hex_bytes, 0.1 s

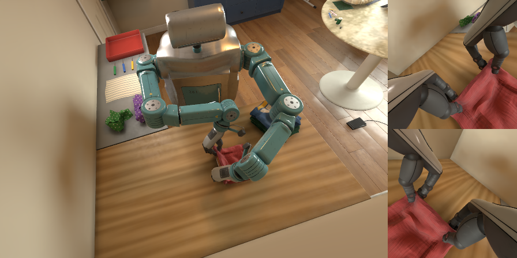R 9 764 371, 16 98 -10, -91 11 -39, 4, tips 15 33 125, 21 51 126, 5 52 126. L 33 763 259, 10 98 16, 99 -11 5, 2, tips 15 -33 125, 21 -50 126, 3 -51 126. Base. Camera 818, -10 83 55, 99 12 0

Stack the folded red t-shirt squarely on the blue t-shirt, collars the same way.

8237B977D7F47FE7EFFFF80080080080080080080080080081F84B77E8137FD7E6FFF80080080080080080080280E7FD800800800
